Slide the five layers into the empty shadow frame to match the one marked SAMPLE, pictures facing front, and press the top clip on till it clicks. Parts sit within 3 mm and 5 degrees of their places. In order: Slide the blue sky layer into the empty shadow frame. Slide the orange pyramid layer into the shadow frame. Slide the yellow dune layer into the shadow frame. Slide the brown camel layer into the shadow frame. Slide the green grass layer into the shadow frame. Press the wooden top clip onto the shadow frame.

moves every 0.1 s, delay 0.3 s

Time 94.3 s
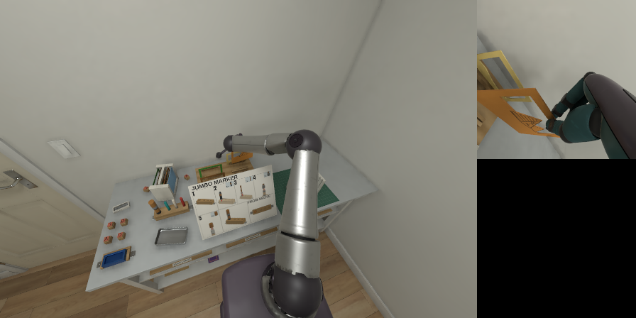C545 R507656434553580528464491593000t515539625i516552626m506544568r490540561l479538556e548576341

R563491475
R564496475
R564499475500501500500
R564499475500502500500e529485466
R564500474501502500500e528488466
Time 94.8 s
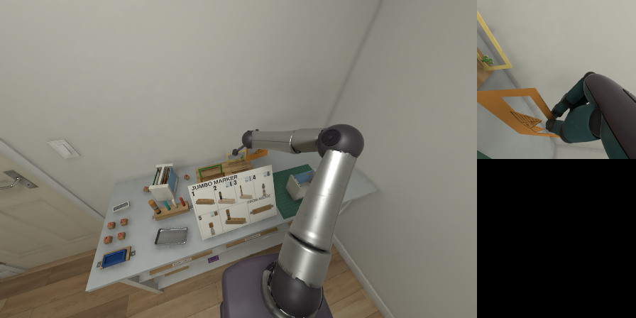C545 R530646426552580528465490593000t515539625i516552626m506544568r490540561l479538556e562563327

R564500474e527490465
R564500474501501500500e524491465
R564500475500502500500e522492465
R563499475e521494466
R563500475500502500500e520496466
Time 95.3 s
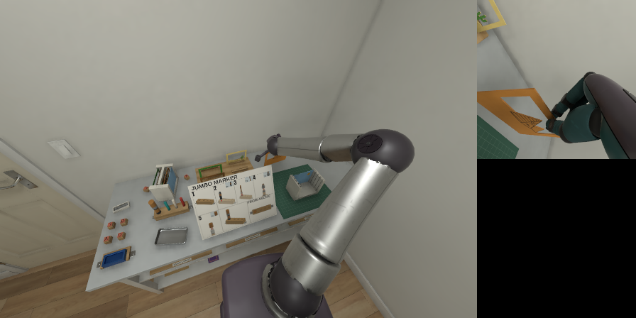C545 R556646416553580528467489594000t515539625i516552626m506544568r490540561l479538556e574557312

R563499474
R560500475501501500500
R555500477501501500500
R542503482
R529505488
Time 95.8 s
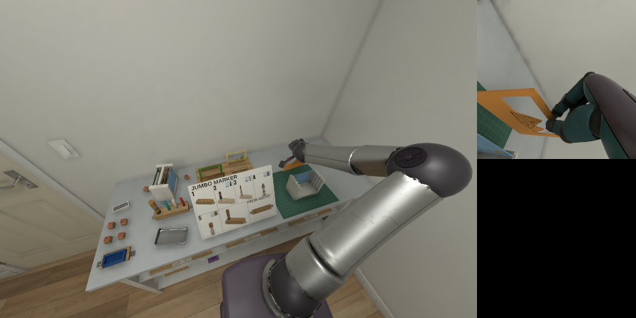C545 R583646406553580527469488594000t515539625i516552626m506544568r490540561l479538556e582554298

R516504493
hold
hold
hold
hold
